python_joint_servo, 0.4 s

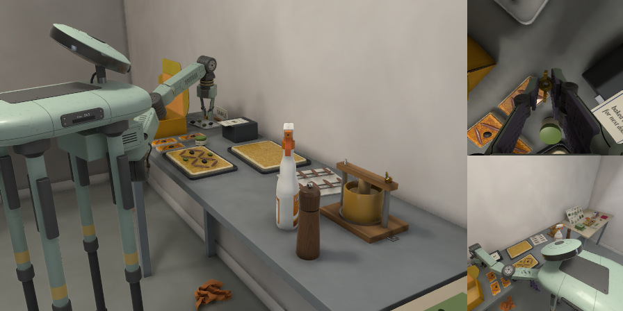R joints -46 110 81 42 89 108 -29, 832 279 104, 5 11 -99, 52 -85 -7, 16. Torso joints 617. Base. Camera -538 -1274 621, 66 67 -33, 70 -71 -3
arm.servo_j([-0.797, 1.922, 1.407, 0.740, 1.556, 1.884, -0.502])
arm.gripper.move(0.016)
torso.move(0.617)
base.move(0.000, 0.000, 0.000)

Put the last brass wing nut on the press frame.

arm.servo_j([-0.744, 1.984, 1.323, 0.796, 1.465, 1.921, -0.688])
arm.gripper.move(0.000)
